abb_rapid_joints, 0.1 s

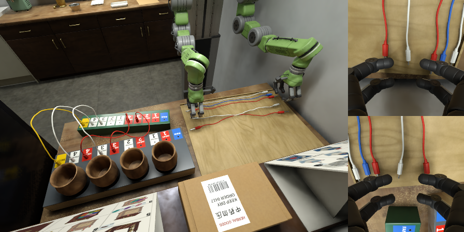R joints 6 5 72 32 50 -135 47, 577 -252 937, 4 0 -100, 100 -6 4, 39, tips 19 -28 131, 18 26 131, -18 25 131, -18 -26 131. L joints 3 7 69 33 51 -136 47, 584 226 937, 4 1 -100, -100 0 -4, 39, tips 18 28 131, 18 -26 131, -18 -26 131, -18 25 131. Torso joints 711. Base. Camera 1112 -442 1544, -66 11 -75, 21 98 -4
T_ROB_R: MoveAbsJ [6.3,4.7,72.2,31.7,50.1,-134.6,47.3], vmax, fine, tool0;
T_ROB_R: g_MoveTo 38.6;
T_ROB_R: Set_thumb [18.5,-28.1,131.0];
T_ROB_R: Set_index [18.4,26.4,130.6];
T_ROB_R: Set_middle [-18.4,25.3,130.8];
T_ROB_R: Set_ring [-18.4,-26.5,130.6];
T_ROB_L: MoveAbsJ [3.2,7.0,69.1,32.9,50.5,-135.5,47.4], vmax, fine, tool0;
T_ROB_L: g_MoveTo 38.5;
T_ROB_L: Set_thumb [17.9,28.1,131.3];
T_ROB_L: Set_index [18.4,-26.5,131.0];
T_ROB_L: Set_middle [-18.4,-26.3,130.9];
T_ROB_L: Set_ring [-18.4,25.1,130.9];
Set_torso [711.0];
Set_base [0.0,0.0,0.0];

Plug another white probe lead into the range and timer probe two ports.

T_ROB_R: MoveAbsJ [5.6,4.4,71.9,31.6,49.4,-133.8,48.6], vmax, fine, tool0;
T_ROB_R: g_MoveTo 26.6;
T_ROB_R: Set_thumb [18.5,-24.4,131.0];
T_ROB_R: Set_index [18.4,18.4,130.8];
T_ROB_R: Set_middle [-18.4,17.6,131.0];
T_ROB_R: Set_ring [-18.4,-18.4,130.8];
T_ROB_L: MoveAbsJ [2.7,6.9,68.5,33.0,49.9,-134.6,47.7], vmax, fine, tool0;
T_ROB_L: g_MoveTo 26.9;
T_ROB_L: Set_thumb [18.9,24.3,130.7];
T_ROB_L: Set_index [18.4,-18.4,130.4];
T_ROB_L: Set_middle [-18.4,-18.3,130.3];
T_ROB_L: Set_ring [-18.4,17.4,130.1];
Set_base [0.1,-0.1,0.0];
